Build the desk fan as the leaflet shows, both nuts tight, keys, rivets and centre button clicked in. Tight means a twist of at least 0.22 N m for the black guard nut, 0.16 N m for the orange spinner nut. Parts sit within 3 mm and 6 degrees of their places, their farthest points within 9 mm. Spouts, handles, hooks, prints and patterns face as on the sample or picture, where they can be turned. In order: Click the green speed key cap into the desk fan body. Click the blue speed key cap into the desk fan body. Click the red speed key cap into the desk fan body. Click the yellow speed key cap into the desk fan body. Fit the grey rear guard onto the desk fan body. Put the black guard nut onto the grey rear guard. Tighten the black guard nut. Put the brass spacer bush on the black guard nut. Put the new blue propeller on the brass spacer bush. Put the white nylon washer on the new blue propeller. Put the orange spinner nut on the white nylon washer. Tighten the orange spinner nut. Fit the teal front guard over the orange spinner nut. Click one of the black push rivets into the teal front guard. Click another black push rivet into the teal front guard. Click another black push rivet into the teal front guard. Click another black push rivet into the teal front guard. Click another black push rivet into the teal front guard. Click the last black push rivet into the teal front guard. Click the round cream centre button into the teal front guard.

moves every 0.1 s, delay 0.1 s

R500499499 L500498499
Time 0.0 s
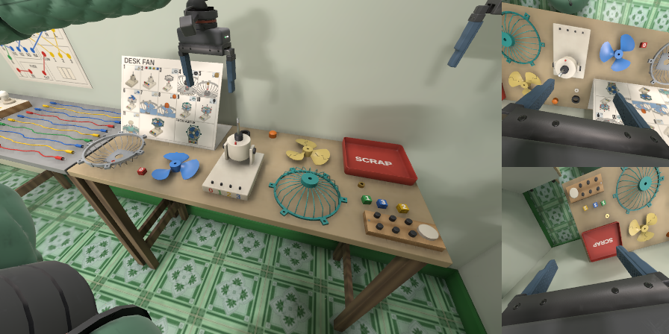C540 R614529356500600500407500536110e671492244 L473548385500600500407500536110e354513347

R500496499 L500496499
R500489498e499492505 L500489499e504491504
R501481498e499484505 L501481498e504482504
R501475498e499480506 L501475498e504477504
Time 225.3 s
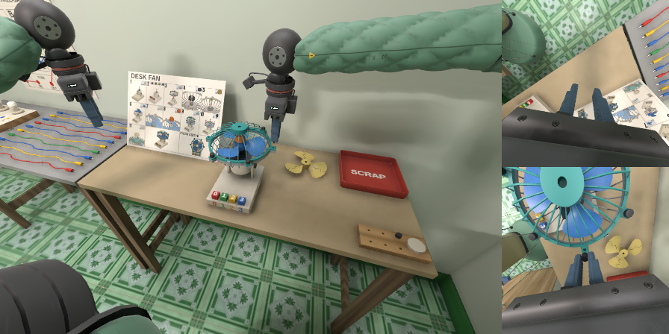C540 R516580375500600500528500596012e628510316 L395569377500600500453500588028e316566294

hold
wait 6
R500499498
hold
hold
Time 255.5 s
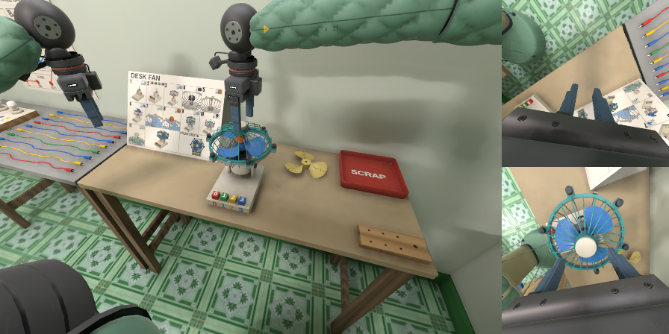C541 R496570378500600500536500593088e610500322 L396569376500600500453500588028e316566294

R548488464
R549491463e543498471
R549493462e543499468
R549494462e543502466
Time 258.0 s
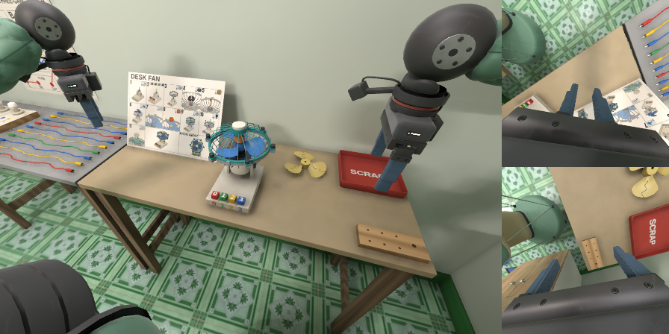C540 R563569327500600500536500593100e672507264 L395569377500600500453500588028e315566295

done
